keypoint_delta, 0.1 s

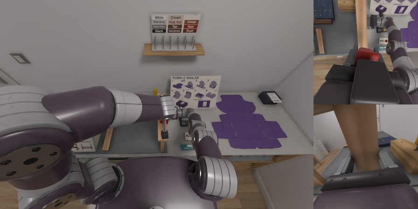R 39 798 515, -100 1 -1, -1 -1 100, 70. L 40 482 310, 9 88 48, 98 0 -20, 46. Base. Head -1 53. Camera 920, 0 80 60, 100 0 0

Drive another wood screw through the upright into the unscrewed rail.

R500499500500500510500500489 L498500498490499503510499499 B500500500
